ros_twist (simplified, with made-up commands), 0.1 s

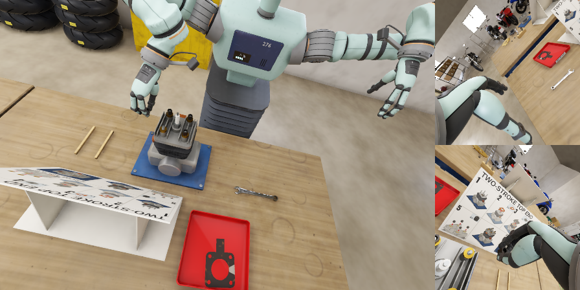R 519 -273 277, -1 -2 -100, 93 -37 0, 5, tips 12 30 104, 21 48 106, 4 46 105. L 391 329 397, 0 0 -100, -100 0 0, 81, tips 13 10 103, 18 -89 104, 3 -90 105. Base. Camera 871 -115 665, -60 8 -79, -14 97 20

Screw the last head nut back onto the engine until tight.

right_twist: {linear: {x: -0.010, y: 0.108, z: -0.004}, angular: {x: 0.02, y: 0.00, z: 1.50}}
right_gripper: {position: 0.000}
right_thumb: {thumb_x: 0.000, thumb_y: 0.000, thumb_z: 0.000}
right_index: {index_x: 0.000, index_y: 0.000, index_z: 0.000}
right_middle: {middle_x: 0.000, middle_y: 0.000, middle_z: 0.000}
left_twist: {linear: {x: 0.000, y: 0.000, z: 0.000}, angular: {x: 0.00, y: 0.00, z: 0.00}}
left_gripper: {position: 0.081}
left_thumb: {thumb_x: 0.000, thumb_y: 0.000, thumb_z: 0.000}
left_index: {index_x: 0.000, index_y: 0.000, index_z: 0.000}
left_middle: {middle_x: 0.000, middle_y: 0.000, middle_z: 0.000}
cmd_vel: {linear: {x: 0.000, y: 0.000}, angular: {z: 0.00}}
